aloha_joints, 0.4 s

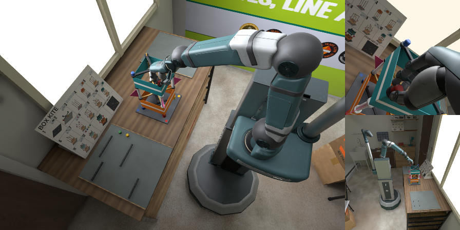R joints 103 6 120 17 0, -37 -486 347, 0 0 -100, -23 -97 0, 9, tips 15 36 124, 24 58 126, 7 60 125. Torso joints 698. Base. Camera 454 -184 1076, -43 -22 -88, -40 92 -3
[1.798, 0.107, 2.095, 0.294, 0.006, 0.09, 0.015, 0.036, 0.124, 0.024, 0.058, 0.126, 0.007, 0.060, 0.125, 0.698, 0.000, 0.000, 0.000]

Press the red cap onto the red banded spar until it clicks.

[1.797, 0.125, 2.106, 0.266, 0.006, 0.00, 0.016, 0.046, 0.121, 0.023, 0.052, 0.124, 0.006, 0.056, 0.123, 0.698, 0.000, 0.000, 0.000]
